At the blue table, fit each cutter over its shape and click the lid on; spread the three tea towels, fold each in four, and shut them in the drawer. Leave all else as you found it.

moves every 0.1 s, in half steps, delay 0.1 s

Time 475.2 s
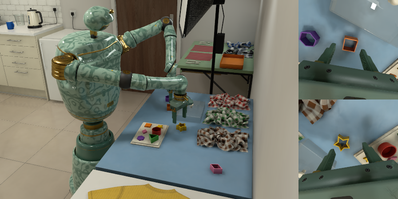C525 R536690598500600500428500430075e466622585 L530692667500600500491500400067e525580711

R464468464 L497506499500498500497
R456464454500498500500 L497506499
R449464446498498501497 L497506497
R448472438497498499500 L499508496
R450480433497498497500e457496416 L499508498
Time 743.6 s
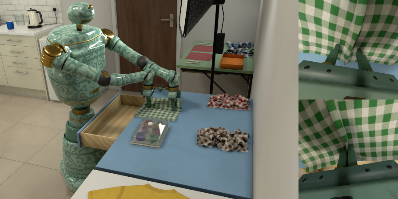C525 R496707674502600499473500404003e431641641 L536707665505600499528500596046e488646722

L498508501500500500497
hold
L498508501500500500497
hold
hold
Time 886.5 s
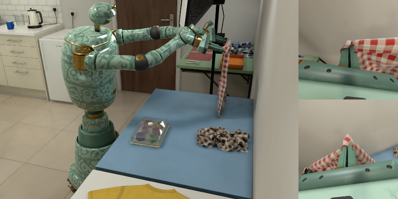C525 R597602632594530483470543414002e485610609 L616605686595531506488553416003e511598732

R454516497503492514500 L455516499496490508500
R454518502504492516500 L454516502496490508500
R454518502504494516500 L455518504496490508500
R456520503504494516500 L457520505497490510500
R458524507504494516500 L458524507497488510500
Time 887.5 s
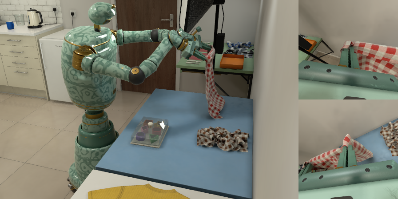C525 R573614633584554496470540413002e480621595 L592617688587545521497547412003e512604740

R458526509503494514500 L458528509499488509500
R460526508505496513500 L458526509499488509500
R466522506504496511500 L467522508498490507500
R472518506502496510500 L475518507498492505500
R482510504 L482512504499494504500
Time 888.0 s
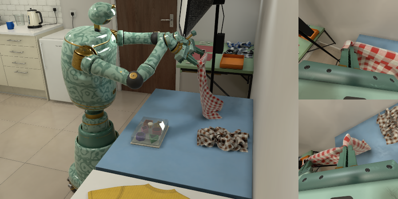C525 R563622636577563502470540413002e477626591 L582624690581552528502546411003e512609740

R489506504501498504500 L488506502
L494502502500498500500
hold
hold
hold
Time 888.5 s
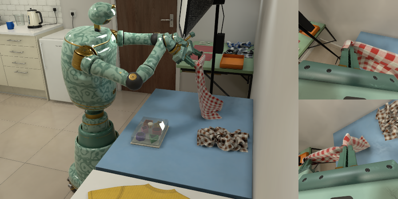C525 R560624636575566504470540413002e477627591 L579626691579553530504545411003e512611740

hold
hold
hold
hold
hold
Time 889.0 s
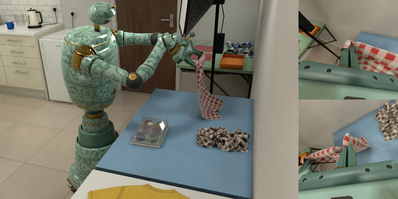C525 R561624636575566504470540413002e477627591 L579626691579553530504545411003e512611740

hold
hold
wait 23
R492504503499500503500 L492504503499498503500e501496502
R485512505499498504500 L486512507498498507500e501498508
R472524512500496511500 L473524514498496511500
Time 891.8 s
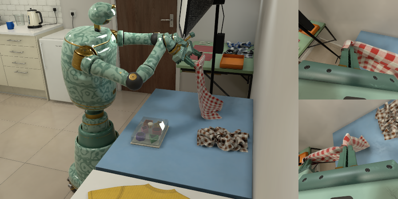C525 R560625637574567504470539413002e477627591 L578627691578554531504545411003e512610741

R462538518499496515500 L463536520495494517500
R453548523499496520500 L455546523494494519500
R446552526497494522500 L450554526495492523500
R444554527496492525500 L446556528494492525500
R444554527498492524500 L444556529494492524500
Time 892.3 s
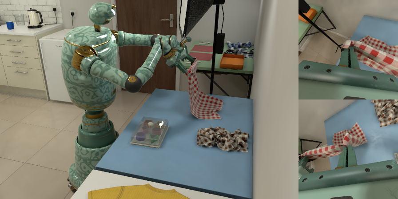C525 R548637643562578506468533411002e475630590 L567639697566568532501541409003e511614747

R444554527498492524500 L444556527494492524500e496496536
R444554527498494524500 L444556527494492525500e496484536
R446556526498494524500 L446556526492494526500e494492536
R447558525498494524500 L447558525492496524500
R449558525497496522500 L449560525492498524500
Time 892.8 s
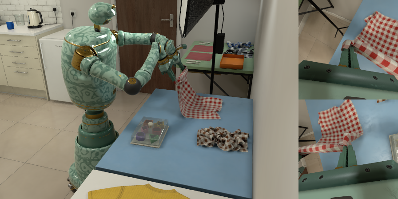C525 R533652650543590509468524408002e474633590 L552654704547583530498535406003e510614756

R451558522497496522500 L451558524491502522500
R451558522497496522500 L451558524490502520500
R449558523497498520500e494522513 L453560523490502520500
R449560523497498520500e495526515 L452560521489502523500
R451560522497496520500e495524515 L451558522488502521500
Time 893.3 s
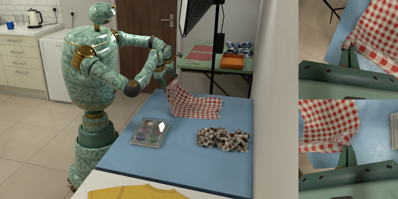C525 R519669657524597507467515407002e473638592 L539671711530593522490526404003e506622767

R451558522497496522500e495524515 L451558524490502520500
R451556522499498520500 L452556521490504520500
R450556520497498514500 L452556519490506519500
R450556520495498510500 L452556519490506514500e460546536
R450554520495500508500 L450556520490506514500e455548535
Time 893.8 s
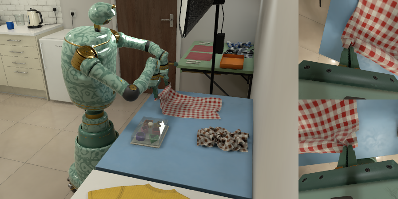C525 R506685662507600505467507406002e471645596 L526687716512599512483514402003e498632778

R450556520494500506500 L450556520490508512500
R451556518494500506500 L452554519490508512500
R453554517496500506500e481534518 L452554519490508512500
R460546514497500503500e479534514 L459544515493506509500
R472538510e483528511 L467534510495504504500
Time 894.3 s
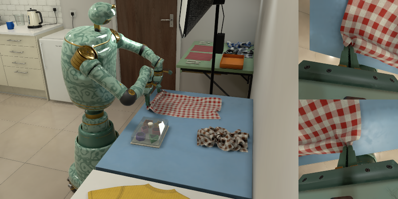C525 R493701668501600500467500406002e467653600 L512702722501600502475502403003e487642787

R483526506e485518505 L477522508497502503500
R488516502 L487512505
L494506502
R498502501
hold
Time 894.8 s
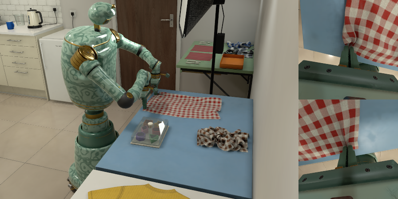C525 R489706669501600500467500406002e463658602 L508707723499600500474500403003e482643790

hold
L497498499
hold
hold
hold
R499502496500500500510 L501500502500500500510
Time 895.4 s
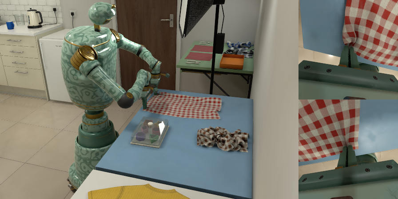C525 R489706669501600500467500406002e463658602 L508707723499600500474500403003e482643790

R497506492500500500516 L501502504500500500515
R497506491 L500500506
R497502491500500500512 L501500508500500500512
R494500489 L503498508
R493500488501500502510 L503496509500500500510
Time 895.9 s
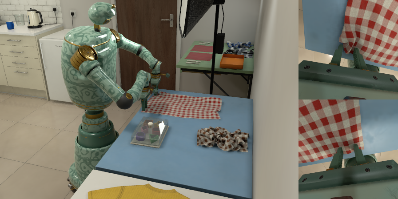C525 R489707667501600500467500406030e462658600 L509707725499600500474500403030e482643791

R495498487 L504494511
R496494489 L502492512
R497482492 L502482512
R499468496 L505468513
R499452498 L504454511
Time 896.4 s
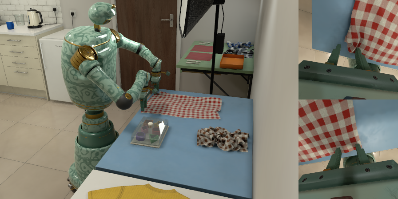C525 R488704664500600500467500406040e462657597 L510704728499600500474500403040e481641793

R498446501498500501500 L502448510500500500503
R498464501e517478500 L499466504
R498486501e504498501 L499488503
Re500502500 L500498500
hold
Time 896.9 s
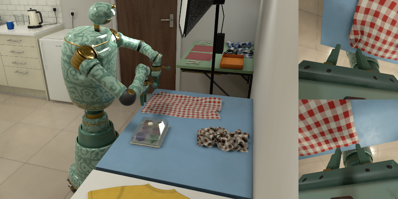C525 R488695664500600500467500406040e467651596 L510695730499600500474500403043e482636796

R500500500
hold
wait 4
L499500498
hold
hold
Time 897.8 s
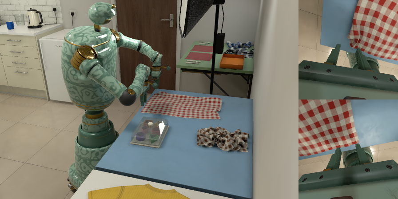C525 R488695664500600500467500406040e467651596 L510695729499600500474500403043e482636795

hold
R504498499500496500500 L503498501500502500500
R509496497500492500500 L507496502502506499500
R518494491500484500500 L514492503502514499500
R526492489502478499500 L518490504500520500500
R531490487502474499500 L524486506499524498500
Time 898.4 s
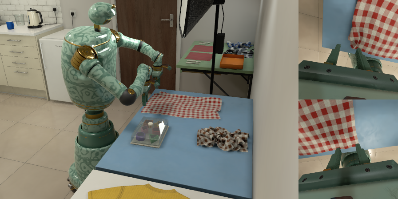C525 R491695663500600500476500403040e467651596 L513694730499600501467500406043e483636795

R534488483499470498500 L527484505499526498500
R539486484499468498500 L530484506500528500500
R539488484500468500500 L528486507500528500500
R537488485500468500500 L527486505500528500500
R537488485500468500500e501502504 L527484505501528497500
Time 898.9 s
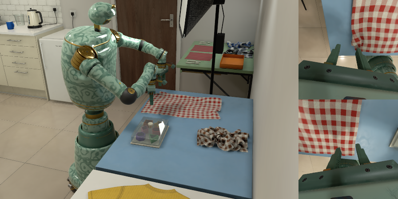C525 R501692659500600500504500400040e468649595 L520691732500600500444500417043e484634794

R539490484500468500500 L527484505501528497500
R536492483500468500500 L528486507500528500500
R537496485499468498500 L529488504500528500500
R536502487499468498500 L526490501502528499500
R536504487500468500500 L525492498502528499500
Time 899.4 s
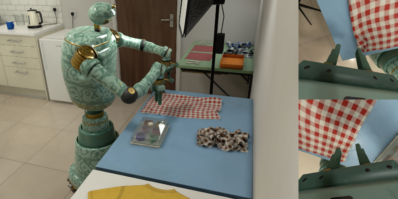C525 R511690654500600500535500406040e469649597 L528687733500600500424500435043e487633792

R535506485500468500500 L524494496500528500500
R535506485501468497500 L524496496500526500500
R536506487501468497500 L523496494499526498500
R536506487500468500500e503506520 L524496496499528498500
R536504487500468500500 L524496496500528500500
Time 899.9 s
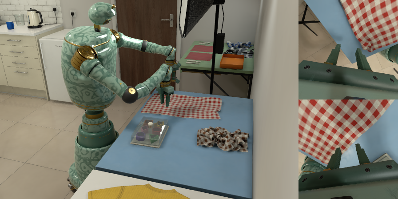C525 R521692650500600501562501421040e469650600 L535686731500600499409500458043e490634788

R536504487499468498500 L523496494502528499500
R537506485499470498500 L523496494502528499500
R536506487499468498500 L524496496500528500500
R538508486499468498500 L524494496499528498500
R541516485499468498500 L523494494499528498500
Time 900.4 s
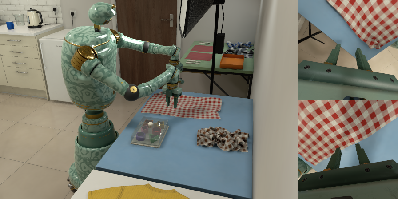C525 R531694646499600500582501443040e472649606 L542685730500600500401500484043e493635784

R543524484499470498500 L521496494500526500500
R540528486502474499500 L518498496502522499500
R534526488502480499500 L515496499502518499500
R524518491499486498500 L509496497500512500500e502508489
R516510496499492496500 L506498498499506498500
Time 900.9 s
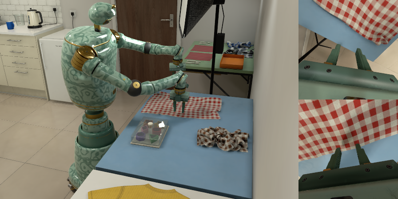C525 R542701642499600501594502465040e476645612 L547684729500600500400500505043e496636779

R506504498499496498500
L500498500500502500500
R500500500
hold
hold
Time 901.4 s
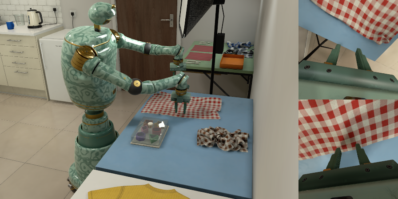C525 R543702642500600500595501468040e476644614 L548684729500600500400500508043e496637778

R498498501500500500505
R498500501500500500517
R498504501
R496506499500500500515
R496506499
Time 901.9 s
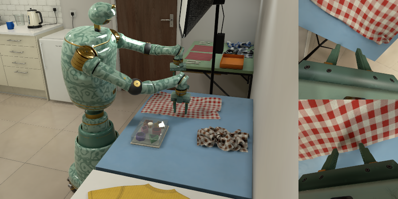C525 R543703642500600500595501468071e476644614 L548684729500600500400500508043e496637778

R496508499499502498509
R496508499
R497510499
R499510498
R498510501500500500503
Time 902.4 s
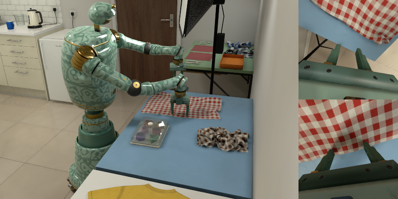C525 R542705642500600500594500467081e475646614 L548684729500600500400500508043e496637778

R498506501
hold
R500500500
hold
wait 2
R498502501
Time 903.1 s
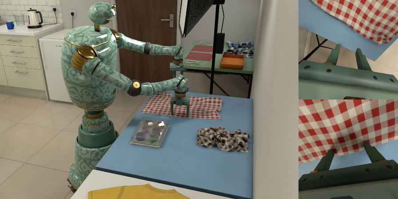C525 R542707642500600500594500467084e475646614 L548684729500600500400500508043e496637778

R497504499
R498504494
R496504489
R493504481
R491504476
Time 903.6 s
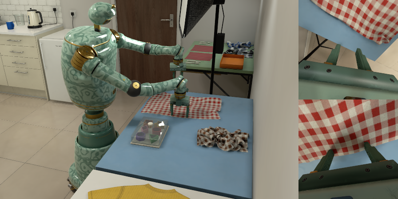C525 R542707641500600500594500467084e475647614 L548684729500600500400500508043e496637778

R491504474
R490504472
R489504470
R488504472
R488504472
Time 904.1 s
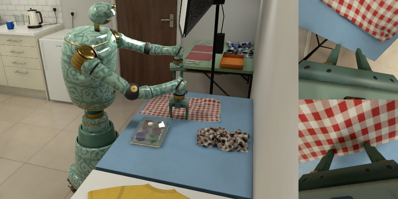C525 R540707634500600500594500467084e472649608 L548684729500600499400500508043e496637778

R489504470
R489504470
R489504470
R490504472
R490504472
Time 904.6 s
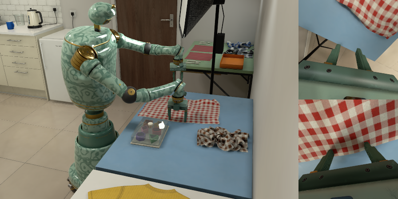C525 R537707627500600500594500467084e469651601 L548684729500600499400500508043e496637778

R491504474
R491504474
R493504479
R495504485
R495504491
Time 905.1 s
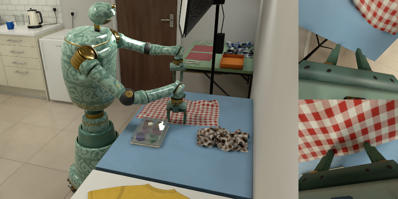C525 R535707621500600500594500467084e467651597 L548684729500600500400500508043e496637778

hold
hold
hold
R496504495
R494504489
R493504486
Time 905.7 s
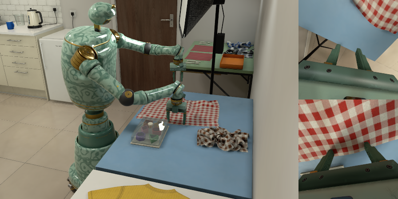C525 R535707620500600500594500467084e466652596 L548684729500600500400500508043e496637778

R491504482
R491504482
R491504482
R492504484
R493504486
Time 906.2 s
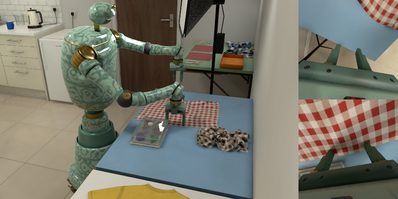C525 R533707616500600500594500467084e464652593 L548684729500600499400500508043e496637778

R494504489
R495504493
hold
hold
L495502498
L489504493500502500500
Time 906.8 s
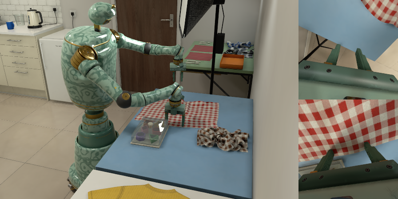C525 R532707615500600500594500467084e463652591 L548684729500600500400500508043e496637778

L480508486500504500500
L472510480500506500497
L464512477500508500500
L461516476500508500500
L459518474500508500500
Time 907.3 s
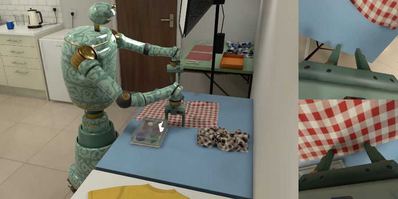C525 R532707615500600500594500467084e463652591 L542687725500600500401500512040e494639779

L458516473500510500500
L458516473500510500500
L458516473500510500497
L458516473501508502500
L461518474501508502500
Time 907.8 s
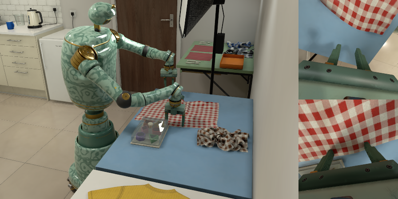C525 R532707615500600500594500467084e463652591 L530691718501600500402501521037e492642779

L463520473500508500500
L461522474500508500500
L462526477500508500500
L464528477500508500500
L464528477500506500500
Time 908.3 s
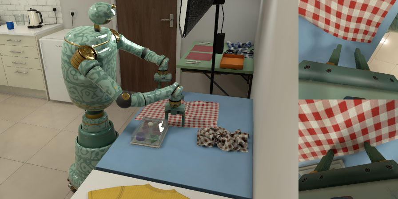C525 R532707615500600500594500467084e463652591 L520698711500600500404500528037e491647777

L469528479500506500500
L478528485
L488528491
L497520497
L499512498e492512496
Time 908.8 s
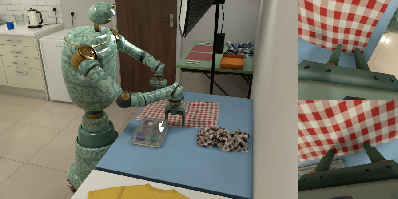C525 R532707615500600500594500467084e463652591 L513706706500600500405500533037e489652774

Le495510498
hold
hold
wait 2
L500502500
L496504501
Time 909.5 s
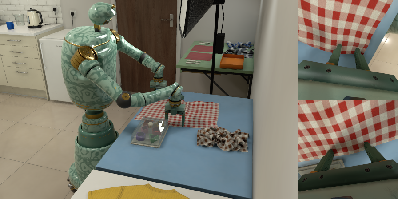C525 R532707615500600500594500467084e463652591 L513707706500600500405500532037e488654773

L491502505
L486504509
L484504510
L481504511
L481504513
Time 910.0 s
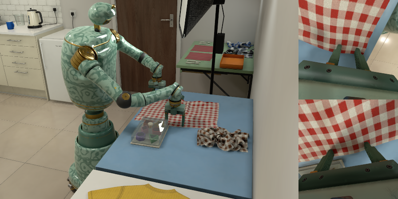C525 R532707615500600500594500467084e463652591 L510707708500600500405500532037e487653775

L481504513
L481504513
L484504510
L490504508
L493504505
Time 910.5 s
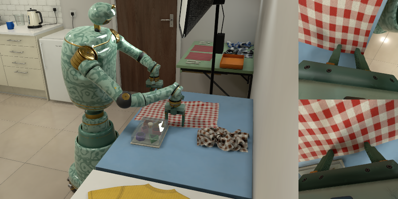C525 R532707615500600500594500467084e463652591 L506707710500600500405500532037e485653779

L495504504
hold
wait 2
L501498502
R497502499 L501490502
R497498499 L506476500500502500500
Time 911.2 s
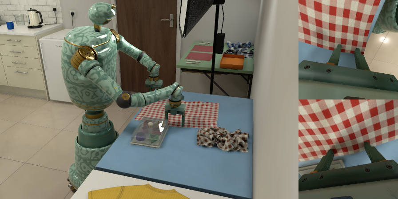C525 R532707615500600500594500467084e463652591 L505707711500600500405500532037e484653780

R497494499 L514464497
R499490498 L528468490
R500488500 L543478484500500500503
R500488500 L551484482
R500486500500498500500 L555486480
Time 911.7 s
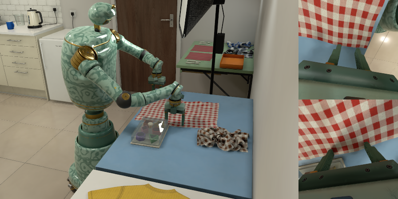C525 R532705614500600500594500467084e463652590 L512700709500600500406500533040e489649777

R500486500 L555486480
R498490501500500500495 L555486480
R498492501 L556486480
R498492501500500500487 L555486482
R498492501 L555492480e516498460
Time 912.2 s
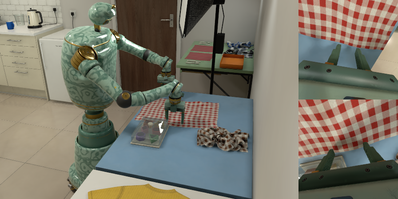C525 R532702614500600500594500467079e464651590 L527697703499600500406499533040e496646768

R497494499498500501489 L554498478e513502455
L552506479
R498498501500500500490 L552514479
R496498501 L551518477
R496500499501500502494 L549518478
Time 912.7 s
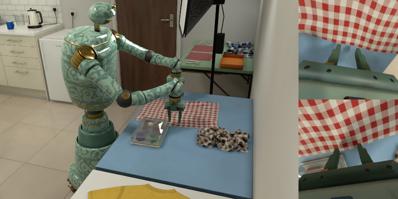C525 R532701614500600499595500467049e464650589 L542697698499600500406499533040e500646756

L542514481
R500502500 L535512485
L524508489
R498500501 L512504493
L506500498
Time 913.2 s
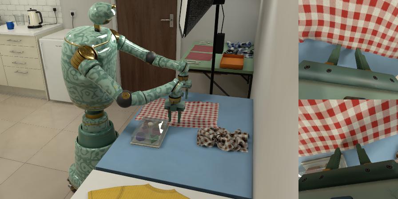C525 R531702614499600500594501467043e464651589 L553701693499600500406499533040e502645744

R497500499499500498497
hold
hold
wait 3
L498500501
R500502500 L498502501
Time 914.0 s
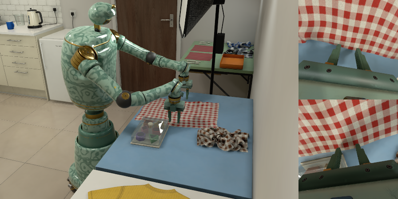C525 R531702614500600499595500467040e463651589 L553702693500600500406500533040e502645743

R500504500 L498506501
R498508501 L498510501
R498510501 L497512499
R498510501503500501500 L497512499
R500510500 L497512499
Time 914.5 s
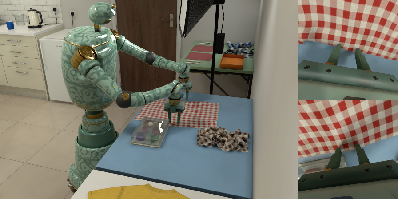C525 R531704614500600500595500467040e463651589 L553704693500600500406500533040e502645743

R500510500 L497512499
R500508500 L498510501
R498506501 L498508501
L498506501
R500502500
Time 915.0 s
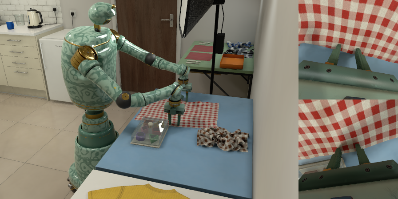C525 R531706614500600500595501467040e463652590 L553707692500600500406500533040e501647742

R499500498
hold
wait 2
R498500501 L500502500
R498504501 L500504500
R500506500 L498506501
